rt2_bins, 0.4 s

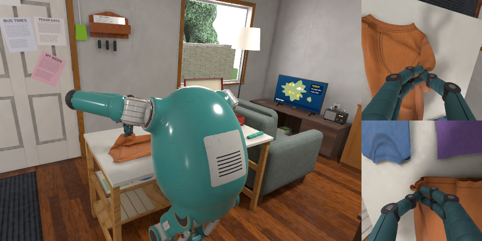R 519 -175 59, 32 1 -95, -95 0 -32, 0, tips 0 -8 145, 12 5 146, -12 5 145. L 506 116 112, 32 1 -95, 95 1 32, 0, tips 0 6 146, 12 -5 147, -12 -4 146. Base. Camera -721 572 684, 77 -53 -34, -55 -83 6

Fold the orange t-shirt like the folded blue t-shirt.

0 122 128 126 128 115 128 255 128 128 128 128 128 128 128 128 128 105 128 118 129 119 128 254 128 128 128 128 128 128 128 128 128 128 128 128
